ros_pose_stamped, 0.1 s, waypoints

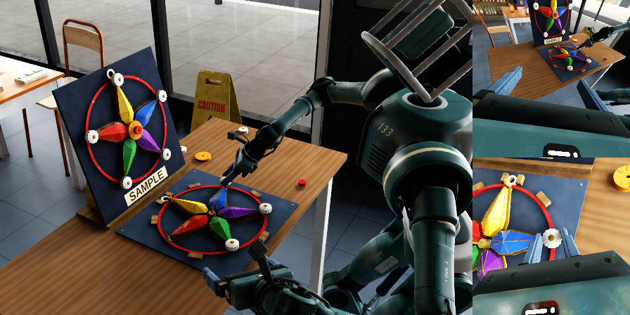R 541 -237 45, 64 -1 -77, 0 -100 0, 37. L 437 421 289, 50 -79 -36, -87 -48 -13, 110. Base. Camera 361 1120 975, 9 -84 -53, -100 -10 -1
right_pose: {position: {x: 0.5406, y: -0.2367, z: 0.0445}, orientation: {x: 0.941, y: -0.001, z: 0.340, w: 0.002}}
right_gripper: {position: 0.0366}
left_pose: {position: {x: 0.4371, y: 0.4211, z: 0.2894}, orientation: {x: 0.691, y: -0.447, z: 0.514, w: 0.241}}
left_gripper: {position: 0.1100}
base: {forward: 0.0000, left: 0.0000, turn_left: 0.000}

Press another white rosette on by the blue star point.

right_pose: {position: {x: 0.5401, y: -0.2368, z: 0.0339}, orientation: {x: 0.941, y: -0.004, z: 0.339, w: 0.003}}
right_gripper: {position: 0.0277}
left_pose: {position: {x: 0.4372, y: 0.4210, z: 0.2894}, orientation: {x: 0.691, y: -0.447, z: 0.514, w: 0.241}}
base: {forward: -0.0003, left: 0.0005, turn_left: 0.000}
